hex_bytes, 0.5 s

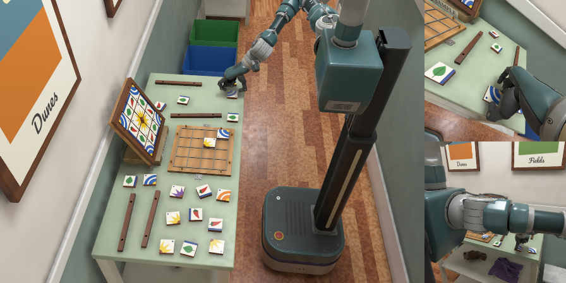R 82 1079 1253, -2 99 -14, -100 0 10, 32, tips 15 15 108, 16 79 108, 7 44 74, -10 40 66, -21 39 60. Base. Camera 1105, 0 74 67, 100 0 0

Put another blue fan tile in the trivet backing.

7D27FA9277EB805819C878108697F38107BC801800800800800800800800800800800800800
